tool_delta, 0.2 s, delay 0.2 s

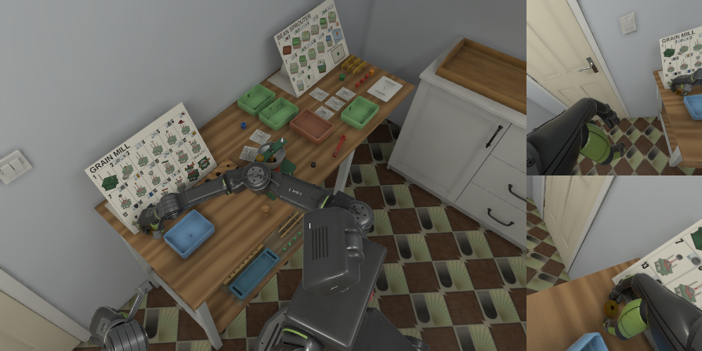R -412 1272 672, 0 100 1, -98 0 21, 32, tips 15 24 125, 23 72 125, 6 71 125, -10 40 66, -22 39 60. L -347 969 273, 8 97 25, 95 0 -30, 33, tips 15 -23 125, 24 -71 126, 6 -70 125, -10 -40 66, -21 -39 60. Base. Camera 1287, -1 81 59, 100 1 0

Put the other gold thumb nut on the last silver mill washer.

R500500500500500500486t500507500i500493500m500492500r500500500l500500501 L500500500t500500500i500500500m500500501r500500500l500500500 B500500500
